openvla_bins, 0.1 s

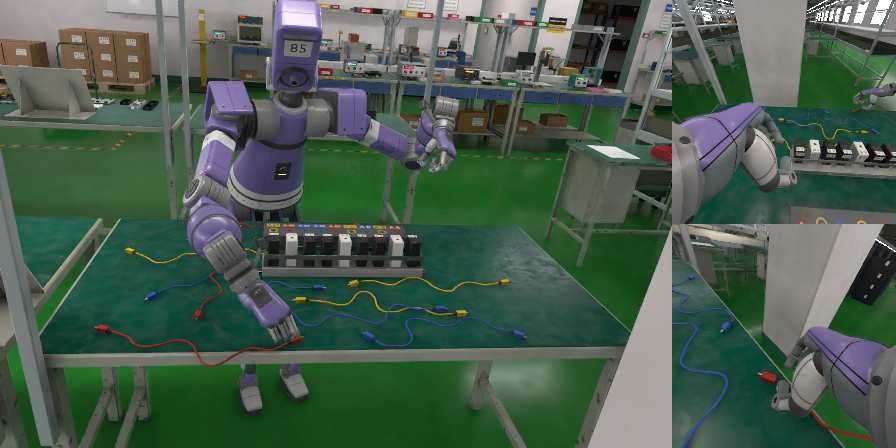R -109 237 1079, 22 77 60, 64 36 -68, 11, tips 17 29 107, 18 65 108, 6 43 74, -10 40 66. L 261 -153 1448, -55 82 14, -43 -42 80, 11, tips 18 -28 107, 18 -66 108, 6 -43 74, -10 -40 66. Base. Camera 692, 7 -91 -40

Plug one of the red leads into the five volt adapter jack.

132 130 131 128 130 129 28 128 128 128 128 128 128 128 128 128 128 128 128 128 128 128 128 128 128 30 128 128 128 128 128 128 128 128 128 128 128 128 128 128 128
